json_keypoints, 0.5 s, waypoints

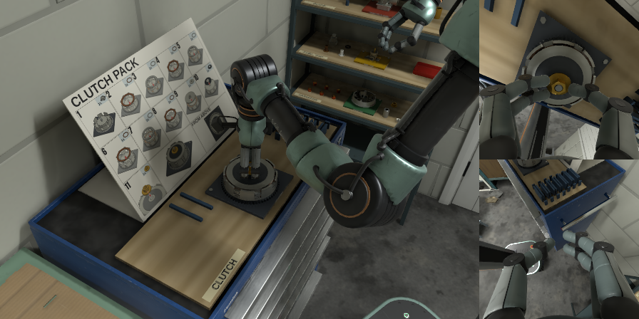R 490 -139 171, 9 70 -71, 99 -13 0, 12, tips 0 -15 145, 12 14 147, -12 14 146. L 414 381 68, 0 1 -100, 77 -64 0, 25, tips 0 22 129, 12 -21 131, -12 -20 130. Base. Camera -171 842 757, 60 -44 -67, -59 -81 1
{"right": {"points": [479.2, -222.3, 255.9, 474.2, -136.5, 170.7, 505.8, -140.6, 170.7], "thumb": [0.0, -15.0, 145.5], "index": [11.5, 14.1, 146.8], "middle": [-11.5, 13.8, 146.2]}, "left": {"points": [413.4, 380.8, 188.0, 430.8, 367.0, 67.9, 396.3, 395.9, 68.1], "thumb": [0.0, 21.6, 129.5], "index": [11.5, -20.6, 130.5], "middle": [-11.5, -20.5, 130.5]}, "base": [0.0, 0.0, 0.000]}

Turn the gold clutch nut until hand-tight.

{"right": {"points": [479.3, -222.5, 255.8, 474.3, -136.5, 170.6, 506.0, -140.6, 170.6], "thumb": [0.0, -15.1, 145.5], "index": [11.5, 14.2, 146.8]}, "left": {"points": [410.2, 381.9, 187.9, 424.3, 373.2, 67.9, 397.3, 390.8, 67.8], "thumb": [0.0, 17.6, 129.5], "index": [11.5, -12.1, 130.5], "middle": [-11.5, -12.0, 130.5]}, "base": [0.1, -0.1, 0.000]}
